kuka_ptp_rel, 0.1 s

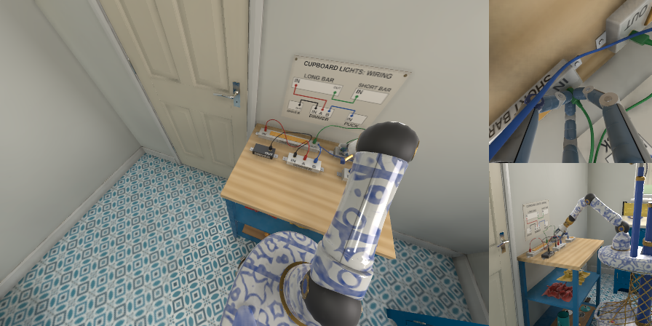R joints -4 46 -29 93 89 42 -108, 703 -84 45, 63 25 -73, 65 34 68, 5, tips 0 -6 143, 12 6 145, -10 6 145. Torso joints 496. Base. Camera 6 179 661, 56 22 -80, 37 -93 0

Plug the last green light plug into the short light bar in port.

GRIP(5.5)
